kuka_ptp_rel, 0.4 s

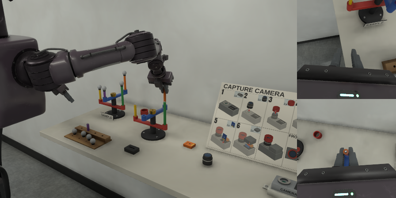R joints 104 40 -113 78 -47 -2 -64, 710 -219 1052, 56 14 -82, 24 -97 0, 11. L joints 99 74 -116 115 -43 -16 -73, 524 285 964, 51 -15 -85, -28 -96 0, 25. Torso joints 782. Base. Camera -416 -997 1483, 74 58 -33, 61 -79 -3

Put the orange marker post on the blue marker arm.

R: PTP_REL {A1 -1.95, A2 -0.28, A3 -0.36, A4 -0.65, A5 1.86, A6 -0.77, A7 -0.48}
R: GRIP(0.1)
L: PTP_REL {A1 -0.01, A2 -0.05, A3 0.00, A4 -0.04, A5 0.00, A6 0.01, A7 0.02}
